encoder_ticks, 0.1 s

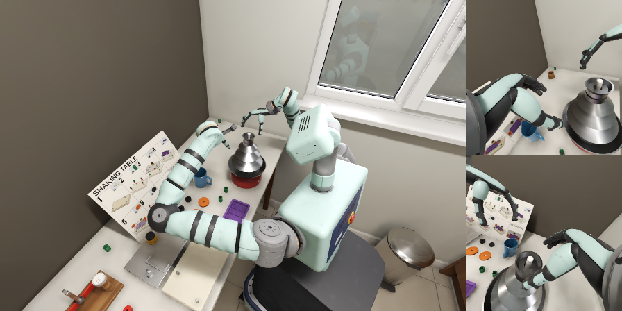R joints 67 47 -2 127 122 -134 115, 458 -138 315, 0 45 -89, 99 15 7, 78, tips 13 -6 104, 18 84 105, 4 85 105. L joints 92 55 -44 113 105 -83 98, 489 6 313, -13 -51 -85, -96 29 -3, 61, tips 13 -2 105, 18 -76 106, 4 -76 105. Torso joints 185. Base. Camera -19 501 898, 49 -54 -69, -73 -68 0
2808,2581,2028,3489,3430,520,3354,78,13,-6,104,18,84,105,4,85,105,3097,2678,1544,3336,3237,1102,3161,61,13,-2,105,18,-76,106,4,-76,105,185,0,0,2048

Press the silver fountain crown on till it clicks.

2868,2637,2039,3437,3502,518,3351,79,13,-7,104,18,84,105,4,85,105,3098,2679,1544,3337,3238,1101,3162,62,13,-2,105,18,-76,105,4,-76,105,185,0,0,2048
